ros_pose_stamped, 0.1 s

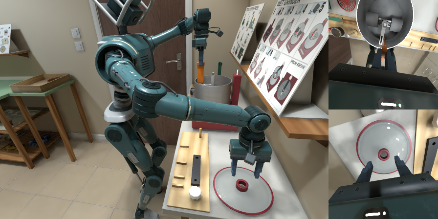R 507 -472 81, 0 -1 -100, -99 12 0, 61. L 406 -7 351, -1 0 -100, -18 -98 0, 11. Base. Camera 306 -905 551, -11 88 -45, 99 8 -7
right_pose: {position: {x: 0.5075, y: -0.4721, z: 0.0812}, orientation: {x: 0.662, y: -0.749, z: 0.004, w: 0.003}}
right_gripper: {position: 0.0607}
left_pose: {position: {x: 0.4055, y: -0.0068, z: 0.3507}, orientation: {x: -0.996, y: 0.091, z: 0.004, w: 0.001}}
left_gripper: {position: 0.0107}
base: {forward: 0.0000, left: 0.0000, turn_left: 0.000}

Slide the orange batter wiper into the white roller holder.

right_pose: {position: {x: 0.5075, y: -0.4719, z: 0.0812}, orientation: {x: 0.662, y: -0.749, z: 0.004, w: 0.003}}
left_pose: {position: {x: 0.4077, y: 0.0010, z: 0.3447}, orientation: {x: -0.997, y: 0.078, z: 0.008, w: 0.003}}
left_gripper: {position: 0.0000}
base: {forward: -0.0001, left: -0.0002, turn_left: 0.000}
